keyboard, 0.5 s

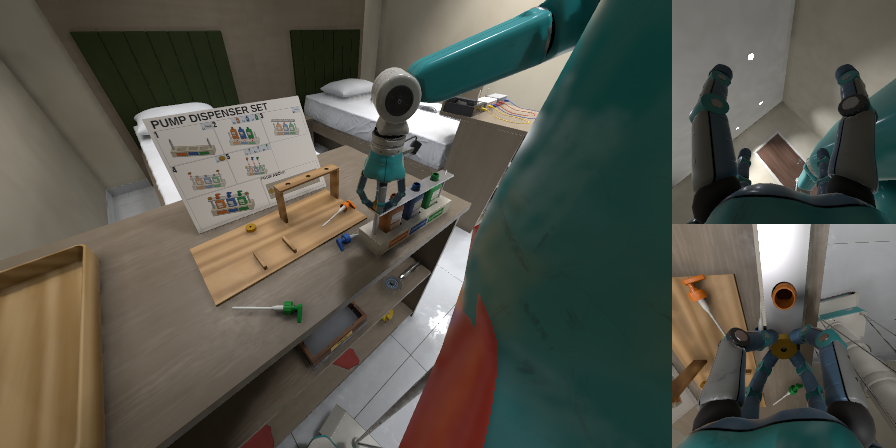R 95 295 402, 1 100 1, -14 1 -99, 21, tips 0 -18 122, 17 0 122, 0 17 122, -17 0 122. L -185 -280 -72, 81 -57 -12, -3 17 -98, 126, tips 0 73 123, 73 0 123, 0 -73 123, -73 0 123. Base. Head -52 41. Camera 1212, 0 66 75, 100 0 0

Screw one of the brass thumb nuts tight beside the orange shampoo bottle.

R> i1 e58 j1 x15
